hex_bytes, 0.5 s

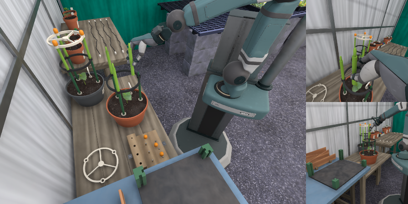R -87 369 564, -39 80 -45, -77 -2 64, 6, tips 15 36 125, 24 57 126, 6 57 125. Base. Camera 813, 1 74 67, 100 -1 0

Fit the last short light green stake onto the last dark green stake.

4F09A26F06E67E5952FFF800800800800800800800800800800800800
